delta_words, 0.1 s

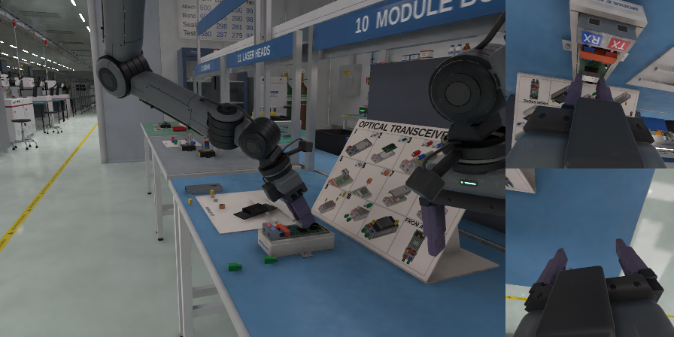R 275 195 413, 23 97 13, 62 -4 -78, 94. L 114 277 779, 48 86 16, -33 1 95, 29. Base. Camera 341, 0 21 98, 100 0 0

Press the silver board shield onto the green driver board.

R right 0 L left 1 down 3 near 1 tipaway 0 close 14 B500500500
